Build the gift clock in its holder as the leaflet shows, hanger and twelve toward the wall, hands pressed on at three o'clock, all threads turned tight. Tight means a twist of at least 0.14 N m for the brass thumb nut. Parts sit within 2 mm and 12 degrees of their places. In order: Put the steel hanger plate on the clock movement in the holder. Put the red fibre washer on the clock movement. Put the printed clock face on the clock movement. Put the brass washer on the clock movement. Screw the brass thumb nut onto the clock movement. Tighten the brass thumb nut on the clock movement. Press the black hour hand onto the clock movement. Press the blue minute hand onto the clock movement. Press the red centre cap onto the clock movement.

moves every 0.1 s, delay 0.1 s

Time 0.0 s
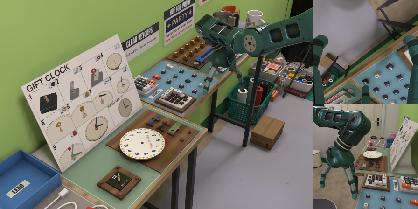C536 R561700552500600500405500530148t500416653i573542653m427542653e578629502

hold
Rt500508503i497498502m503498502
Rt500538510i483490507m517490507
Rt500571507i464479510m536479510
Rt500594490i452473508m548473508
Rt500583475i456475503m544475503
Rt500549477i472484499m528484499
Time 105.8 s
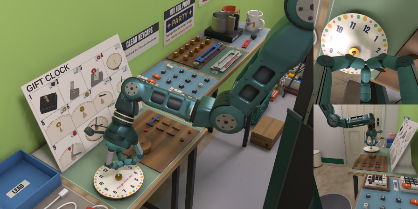C536 R473703446500600500561500579006t500489636i510506637m489506637e545647437

R496499492
R498500496
R499500498
hold
hold
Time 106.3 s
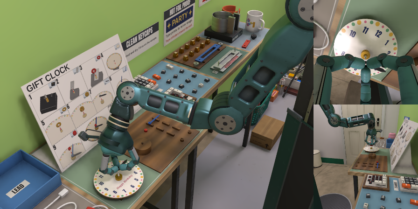C536 R470702441500600500561500579006t500489636i510506637m489506637e544647435

hold
R499506500500504500500
R499512500500507500500
R500513500500505500500
R500511500500502500500
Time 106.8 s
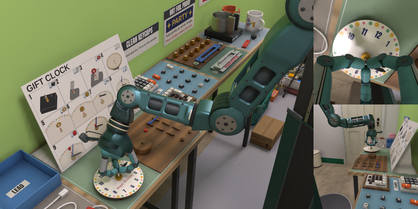C536 R470706441500600500566500575006t500489636i510506637m489506637e544647435

R500508500
R500506500
hold
R500504500t500513490i482490484m518490485
Rt500511491i484491486m515491487
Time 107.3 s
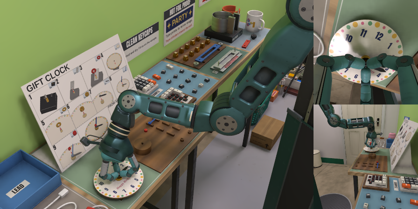C536 R470709441500600500566500575006t500489636i510506637m489506636e545647435

hold
Rt500513490i483490485m517490485
Ri482490483m518490484
hold
R500506500
R500510500
R500514500
R500516500
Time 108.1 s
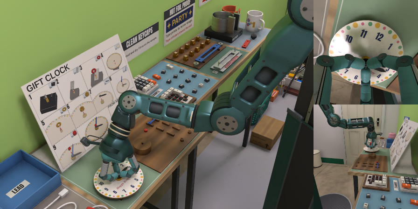C536 R470709441499600500566501575006t500489636i510506636m489506636e544647435

R499516500
R499514500
R499510500
R499505500
R499501500
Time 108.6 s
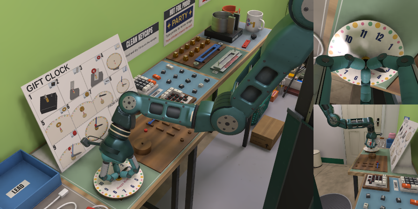C536 R470710441499600500566501575006t500489635i510506635m489506635e544647435

R499498500
R499497500
hold
R500498500
hold
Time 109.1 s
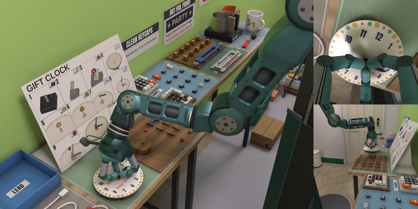C536 R470709441500600500566500575006t500489636i510506637m489506636e544647435

R500499500
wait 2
R500501500
R500502500t500510492i486492488m514492488
Rt500504498i495497497m505497497
Rt500499500i501500500m499500500
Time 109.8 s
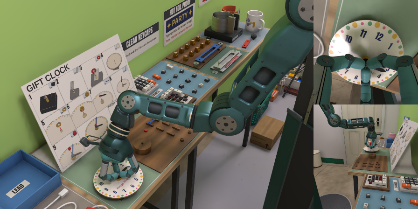C536 R470709441500600500566500575006t500489636i510506637m489506636e544647435

Rt500498500i501501500
Rt500497500i502501500m498501500
Rt500497500i503502500m497502500
Rt500495500i505503500m496502500
hold
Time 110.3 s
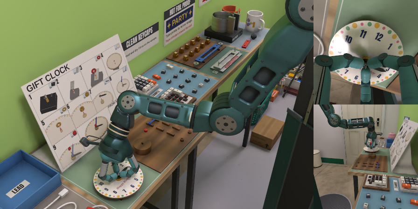C536 R470709441500600500566500575010t500487636i511506637m488507637e544647435

hold
hold
hold
R500496500
R500492500501499500500
R501489502503491501500
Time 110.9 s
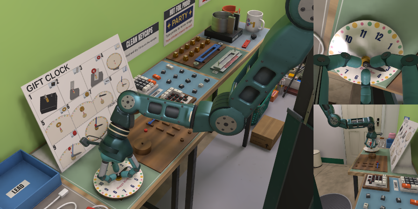C536 R470709441500600500566500575018t500483636i515509637m485509637e544647435

R502487506506481502500t500498501i501501500m499501500
R504487512510471504500
R507490518513464504500t500499500
R510494522515459504500
R510497524516456504500
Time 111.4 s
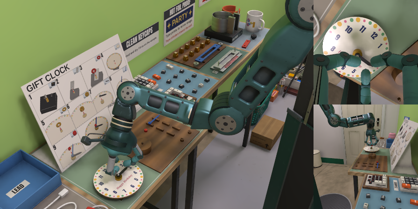C536 R471703446492599513532490594021t500481637i516509637m484509637e544647435

R510500525517455504500
R510501526517455504500
R510501527517456503500
R509500527517456501500
R509500527517455499500
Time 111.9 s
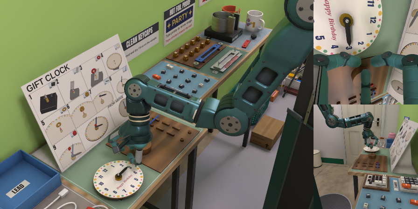C536 R476702460468591526457461582021t500481636i516509637m484509637e549648436

R508500527517455497500
R508500527515455493500
R509500527513455490500
R508500527510455487500
R507500527509455486500
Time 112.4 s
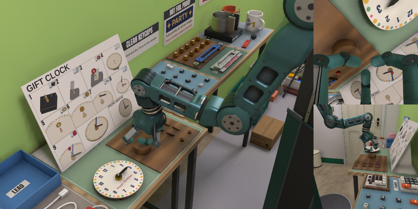C536 R481702475456588518412454511021t500481636i516509637m484509637e550649438

R507499528507454486500
R508499527506454486500
R508499527505454487500
R507500526504453489500
R507501525503453491500
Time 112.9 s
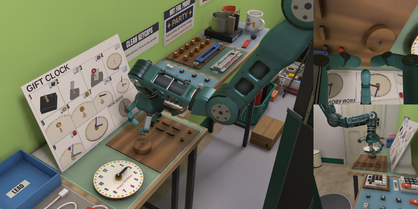C536 R486702489474596497428478434021t500481636i516509637m484509637e545645444

R508502525504453492500
R508504526506453493500
R508505526507453494500
R508507522508459496500
R507507518508466498500
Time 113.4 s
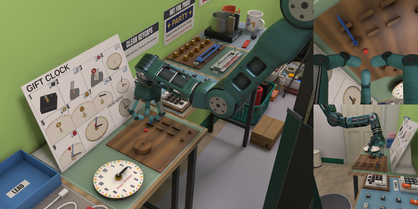C536 R491703503495599491502491400021t500481636i516509637m484509637e546644449

R505505512506476499500
R503503507504485499500
hold
R500501500501498500500
hold
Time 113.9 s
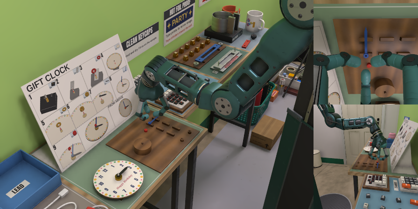C536 R493706509500600499540499408021t500481636i516509637m484509637e549646449

hold
R500507499
R500514499
R500517499
R499515499
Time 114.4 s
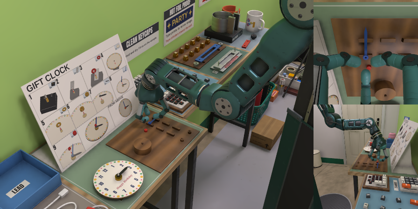C536 R493709509500600500541500409021t500481636i516509637m484509637e549646449

R500511500
R500507500t500503500i497498500m503498500
Rt500505500i495497500m505497500
R500501500
Rt500504501i495497500m505497500
